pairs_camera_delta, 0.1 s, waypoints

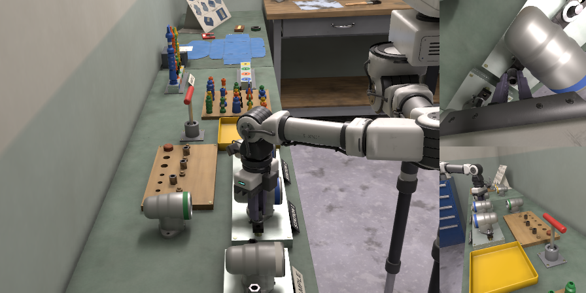R 88 151 1148, 5 88 46, 62 -39 68, 18. Base. Camera 746, -5 -88 -46

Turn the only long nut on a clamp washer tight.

position x=+0 y=+0 z=+0 rotation rx=+0.9 ry=+15.6 rz=+8.7 grip=-18 | base forward=+0 left=+0 turn_left=+0.0
